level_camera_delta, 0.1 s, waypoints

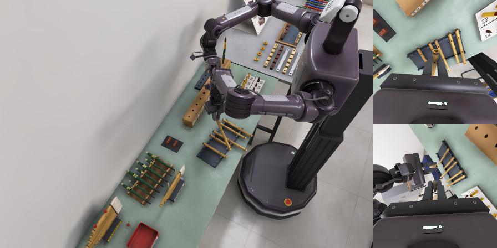R 107 1176 1004, 12 58 -81, -12 82 56, 10. L 117 1269 866, 2 100 -7, 92 1 39, 12. Base. Camera 2220, -2 84 55, 100 3 0

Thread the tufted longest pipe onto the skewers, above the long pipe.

R505505480504500500490 L503483511508512502488 B500501500
